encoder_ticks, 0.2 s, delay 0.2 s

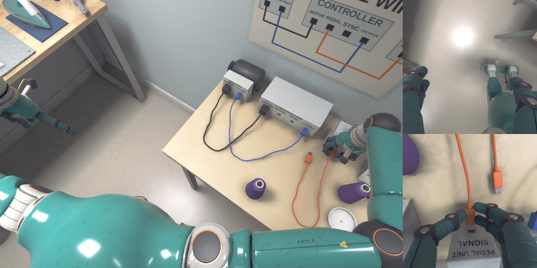R joints 109 105 -90 78 109 -77 -74, 490 -585 55, 6 2 -100, 37 93 5, 10, tips 0 -13 145, 12 14 147, -12 13 146. L joints 38 109 37 125 -48 112 -31, 304 318 247, 0 0 -100, 0 -100 0, 126, tips 0 75 145, 12 -74 147, -12 -74 147. Torso joints 339. Base. Camera 127 -234 807, 40 15 -90, 24 -97 -6
3288,3247,1022,2931,3287,1172,1211,10,0,-13,145,12,14,147,-12,13,146,2483,3291,2466,3476,1498,3318,1697,126,0,75,145,12,-74,147,-12,-74,147,339,0,0,2048

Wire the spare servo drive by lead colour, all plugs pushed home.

3285,3224,1025,2893,3289,1166,1197,0,0,10,132,12,-6,138,-12,-6,138,2482,3292,2466,3475,1498,3317,1697,126,0,75,145,12,-74,147,-12,-74,147,339,0,0,2048
